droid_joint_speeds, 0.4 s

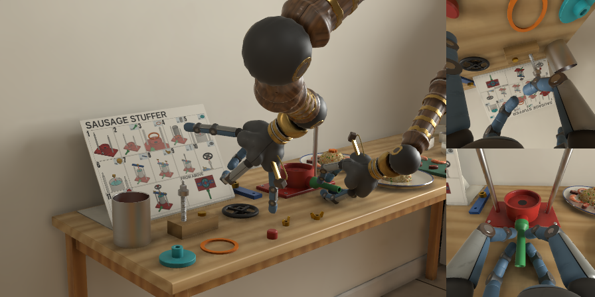R joints 38 50 -146 93 -33 -78 -100, 583 -96 36, 89 4 -45, -29 -72 -63, 31, tips 0 -25 177, 23 2 177, -1 26 178, -25 0 178. L joints 89 61 -144 124 -22 -65 28, 538 344 167, 76 17 -63, -46 83 -33, 19, tips 0 20 162, 146 0 158, 0 -19 162, -146 0 158. Torso joints 536. Base. Camera -590 1339 591, 73 -64 -24, -66 -75 0

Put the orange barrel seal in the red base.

[0.00, 0.00, 0.00, 0.00, 0.00, 0.00, 0.00, 0.75, 0.000, -0.002, 0.003, 0.002, -0.003, 0.003, 0.002, 0.005, 0.002, -0.005, 0.002, 0.003, 0.00, 0.00, 0.00, 0.00, 0.00, 0.00, 0.00, 0.90, 0.000, 0.000, 0.000, 0.000, 0.000, 0.000, 0.000, 0.000, 0.000, 0.000, 0.000, 0.000, 0.000, 0.000, 0.000, 0.000]
